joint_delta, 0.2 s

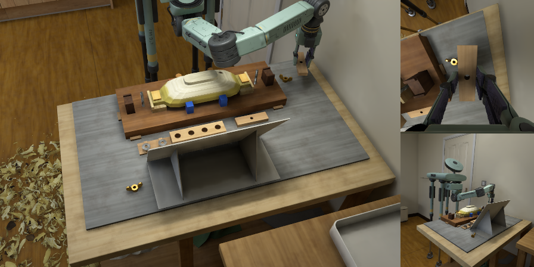R joints -1 107 -77 103 -71 98 -56, 500 389 126, 0 1 -100, 30 95 1, 35. Torso joints 579. Base. Camera 1520 -328 1120, -60 18 -78, 28 96 1

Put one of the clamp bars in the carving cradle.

R566528525546544501651491 B500500500
